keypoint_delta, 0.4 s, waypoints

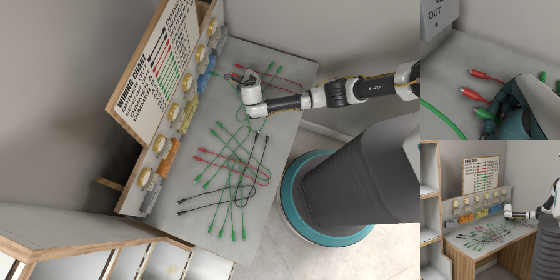R 64 1210 618, -32 93 16, 44 0 90, 0, tips 17 35 105, 18 57 108, 7 44 67, -10 40 59, -21 40 54. Base. Camera 1985, -6 96 29, 100 6 0

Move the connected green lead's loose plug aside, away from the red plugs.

R505489507496497504492497496t501508496i502490495m500500497r500501499l500501498
